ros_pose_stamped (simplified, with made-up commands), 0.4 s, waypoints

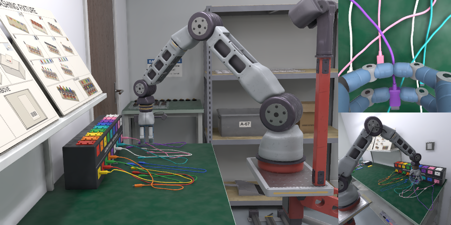R 785 -298 47, -1 0 -100, -3 100 0, 0, tips 18 -7 130, 18 5 130, -18 13 130, -18 -14 129. Base. Camera 656 1373 476, 2 -99 -17, -100 -1 -2
pose: {position: {x: 0.7847, y: -0.2984, z: 0.0470}, orientation: {x: 0.013, y: -1.000, z: 0.000, w: 0.003}}
gripper: {position: 0.0000}
thumb: {thumb_x: 0.0184, thumb_y: -0.0074, thumb_z: 0.1304}
index: {index_x: 0.0184, index_y: 0.0050, index_z: 0.1304}
middle: {middle_x: -0.0184, middle_y: 0.0132, middle_z: 0.1295}
ring: {ring_x: -0.0184, ring_y: -0.0138, ring_z: 0.1295}
base: {forward: 0.0000, left: 0.0000, turn_left: 0.000}

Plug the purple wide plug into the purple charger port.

pose: {position: {x: 0.8318, y: -0.1910, z: 0.0506}, orientation: {x: -0.006, y: -1.000, z: -0.001, w: -0.001}}
thumb: {thumb_x: 0.0184, thumb_y: 0.0100, thumb_z: 0.1163}
index: {index_x: 0.0184, index_y: -0.0218, index_z: 0.1076}
middle: {middle_x: -0.0184, middle_y: -0.0127, middle_z: 0.1112}
ring: {ring_x: -0.0184, ring_y: 0.0123, ring_z: 0.1106}
